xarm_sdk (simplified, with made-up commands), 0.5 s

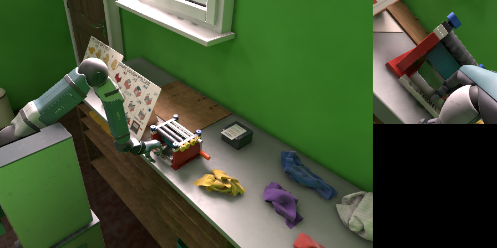R -1 -526 888, -13 -27 -95, -1 -96 27, 20, tips 15 22 124, 15 71 126, 6 43 75. Base. Camera -883 115 1890, 59 -55 -59, -67 -74 2
arm.set_servo_cartesian([-1.1, -526.5, 887.6, 164.1, 6.8, -2.6])
arm.set_gripper_position(179)
arm.move_thumb(15.5, 22.3, 124.3)
arm.move_index(14.9, 71.4, 125.6)
arm.move_middle(6.0, 43.5, 74.7)
base.move(0.0, 0.0, 0.0)

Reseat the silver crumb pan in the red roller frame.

arm.set_servo_cartesian([-1.4, -537.1, 888.3, 164.0, 6.8, -2.7])
arm.move_thumb(15.1, 21.4, 124.6)
arm.move_index(14.6, 71.2, 125.6)
arm.move_middle(5.9, 43.5, 74.7)
